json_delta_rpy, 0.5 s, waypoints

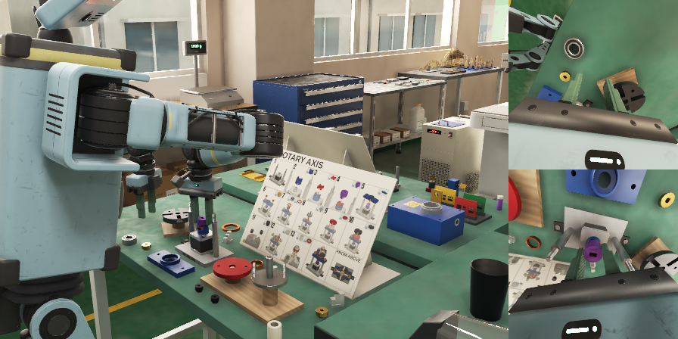R 376 -2 104, 1 0 -100, -42 91 0, 30. L 314 198 87, -1 -1 -100, 91 42 -1, 40. Base. Camera -389 -1135 643, 62 73 -28, 76 -65 -2

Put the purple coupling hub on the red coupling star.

{"right": {"position": {"x": 0.1, "y": -0.2, "z": -7.7}, "grip": 0.00}, "left": {"position": {"x": 0.0, "y": -0.1, "z": 0.1}}, "base": {"forward": 0.1, "left": 0.1, "turn_left": 0.0}}
